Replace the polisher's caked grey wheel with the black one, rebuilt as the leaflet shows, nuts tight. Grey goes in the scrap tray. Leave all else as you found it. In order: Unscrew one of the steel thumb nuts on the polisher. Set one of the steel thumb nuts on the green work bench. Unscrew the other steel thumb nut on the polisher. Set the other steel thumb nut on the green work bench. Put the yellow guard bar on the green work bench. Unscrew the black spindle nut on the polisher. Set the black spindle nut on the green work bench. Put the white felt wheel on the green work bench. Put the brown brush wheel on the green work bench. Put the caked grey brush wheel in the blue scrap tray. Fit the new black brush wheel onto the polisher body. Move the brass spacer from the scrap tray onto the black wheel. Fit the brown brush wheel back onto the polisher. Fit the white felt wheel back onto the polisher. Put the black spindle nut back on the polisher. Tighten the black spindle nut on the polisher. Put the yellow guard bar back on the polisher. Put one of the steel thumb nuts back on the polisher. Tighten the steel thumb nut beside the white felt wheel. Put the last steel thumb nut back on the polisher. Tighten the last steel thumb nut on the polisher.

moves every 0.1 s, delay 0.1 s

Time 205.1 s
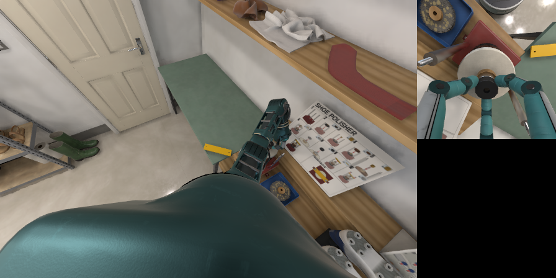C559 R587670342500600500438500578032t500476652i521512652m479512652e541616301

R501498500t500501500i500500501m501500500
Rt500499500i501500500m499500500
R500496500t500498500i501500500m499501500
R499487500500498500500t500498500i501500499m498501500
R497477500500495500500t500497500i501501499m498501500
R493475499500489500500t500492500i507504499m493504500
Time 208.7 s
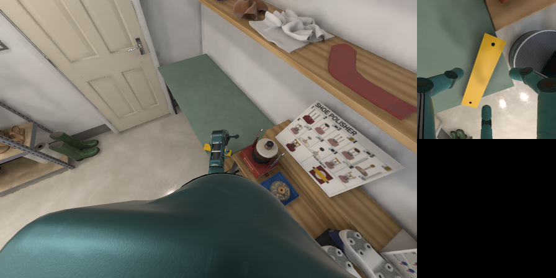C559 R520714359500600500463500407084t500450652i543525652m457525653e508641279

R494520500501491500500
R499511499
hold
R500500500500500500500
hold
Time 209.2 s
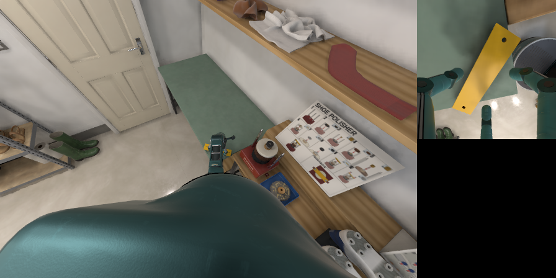C559 R518719359500600500470500404084t500450652i543525652m457525653e508640280

R500501501
R501509500500499500500
R501517500
R501520499
R500517500
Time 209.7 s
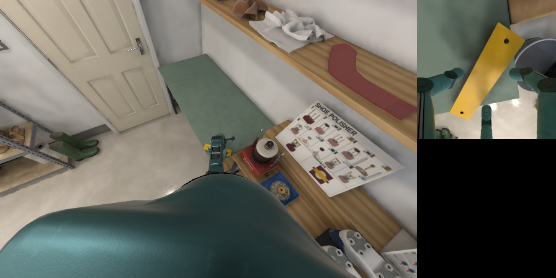C559 R519725359500600500471500404084t500450652i543525652m457525653e508639283

R500510500
hold
hold
hold
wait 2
Rt500506500i495497500m505497500
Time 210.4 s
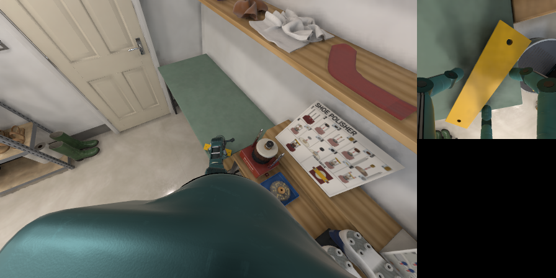C559 R519727359500600500471500404084t500450652i543525652m457525653e508638285

Rt500511500i490494500m510494500
Rt500504500i497498500m503498500
Rt500505499i493496499m507496499
Rt500512497i485491496m516491496
Rt500519495i477486492m524486492
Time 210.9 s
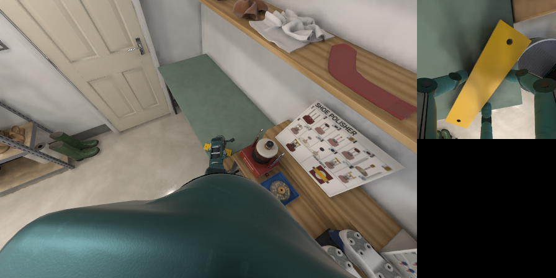C559 R519727359500600500471500404063t500459652i534519652m466520652e508638285

Rt500519495
Rt500523494i484490495m516490494
R501492500t500522495i487491496m514491495
R504477500500501500500i487491496m514490495
R508463498500503500500t500522494i487490495m514490495
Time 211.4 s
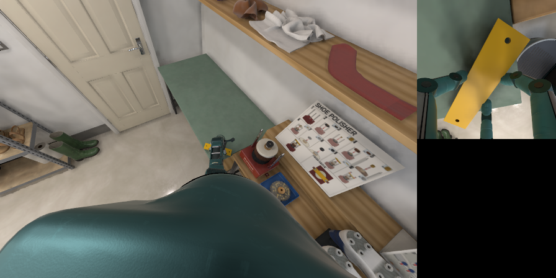C559 R519723359500600500471500404056t500458653i528516651m471517651e508639282

R513453495500505500500i488490495m513490495
R516449492500506500500t500521495i489490496m511490496
R518449491500507500500t500520495i490490496m510490496
R519450491499507500500i491490496m509490496
R521450491499508500500i492490496m509490496
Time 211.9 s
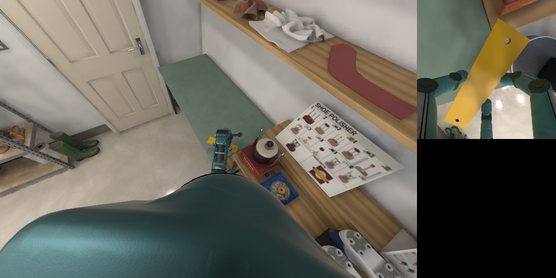C559 R526701356500600501462501407056t500458653i528516651m471517651e509642275

R523451491499508500500t500519495i492490497m508489497
R525452490499509500500i493489497m508489497
R526452490499509500500i493489497m507488497
R528453490499510500500i493489496m507488496
R530454490499510500500i494489497m506488497
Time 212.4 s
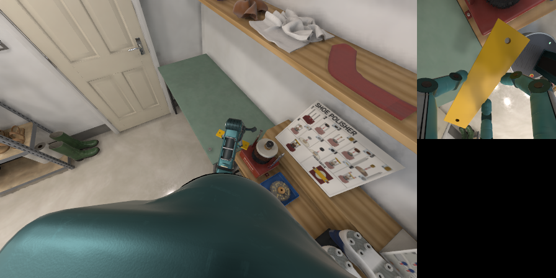C559 R540673350500600501447500415056t500458653i529516651m471517651e514641277

R533456490499511500500i495489497m506489497
R535458489499511500500i495489497m505488497
R538460489500511500500i496489497m505488497
R540463489500512500500i495488497m505488497
R543467489499513500500i495488497m505488497
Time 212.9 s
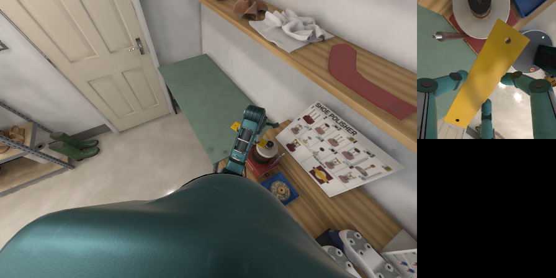C559 R558652345499600501431500427056t500458653i529517651m471517651e524635285

R546475490499513500500t500520495i495487497m505487497
R550485490499513499500i495487497m505487497
R548501491500513499500i495487497m505487497
R540519493500513499500i495487497m505487497
R526530496500512500500i496487497m505487497
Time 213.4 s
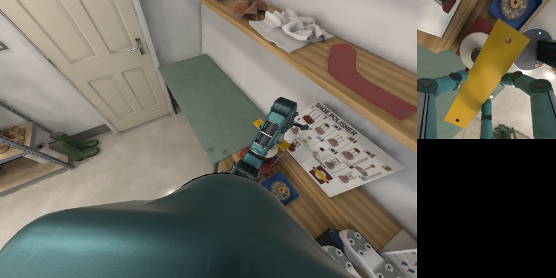C559 R582648340499600500416500445056t500458653i529517651m471517651e536630287

R512530498500509500500i496487497m505487497
R503521500500505499500t500519495i496488497m505487497
Ri496488497m504487497
Ri496488497m504487497
R500500500t500520495i495487497m505487497
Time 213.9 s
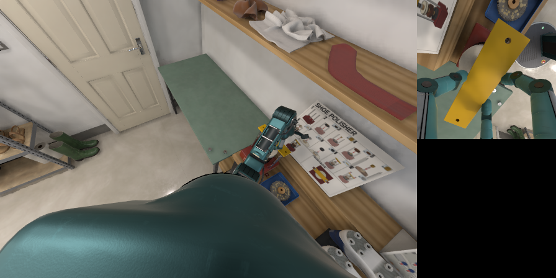C559 R585657340500600500412500453056t500458653i529517651m471517651e535631285

Rt500520494i495487497m505486496
R499501499t500521494i495486497m506486496
R498502499i495486497m506486496
R498504499i494486496m506485496
R499506500t500522494i494485496m506485496
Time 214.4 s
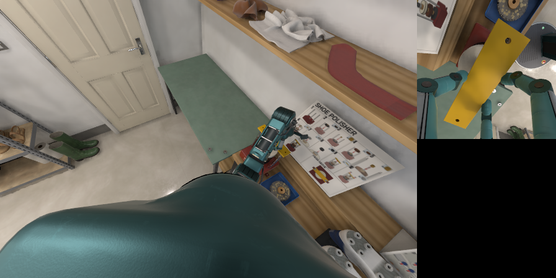C559 R585658339500600500412500453056t500458652i529517651m471517651e535632285

R499507500i494485496m506485496
R500507500i494485496m506485496
R500508500i494485496m506485496
R500508500i494485496m506485496
R500506500i494486496m506485496
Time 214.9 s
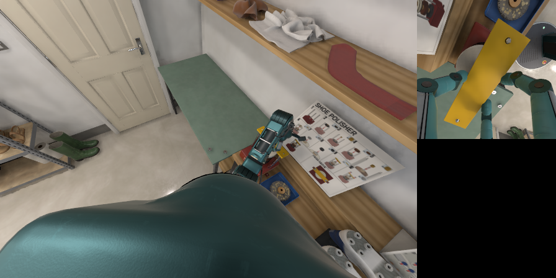C559 R585662339500600500412500453056t500458652i529517651m471517651e534633283

Ri494486496m506485496
Ri494486497m506485497
Ri494486496m506485496
Ri494486496m506485496
Ri494486496m506485496
R500501500t500517496i496489498m505489498
R500500500t500506499i499496500m502496500
Rt500499500i501500500m499500500
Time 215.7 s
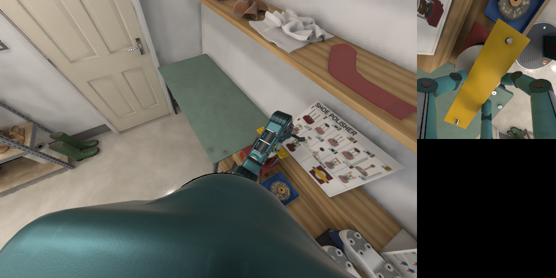C559 R585663339500600500412500453056t500458652i529517651m471517651e534633283

R500499500t500499500i501501500m499501500
R500497500t500499500i502501500m498501500
R499485500500498500500t500499500i502501500m498501500
R495472501500495500500t500497500i506503500m494503500
R482466504500491500500i508505501m492504501
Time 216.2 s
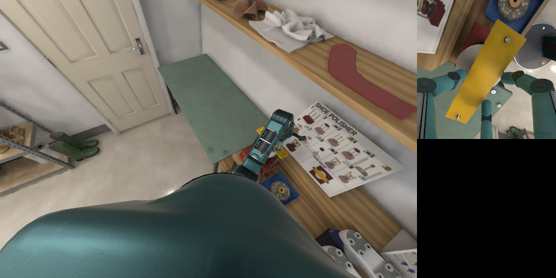C559 R584657339500600500413500450064t500454653i532519651m468519652e534632284

R467471508500488500500t500499500
R456487512500487500500t500502500
R452504515500487500500
R455519516500487501500
R460528516500488501500
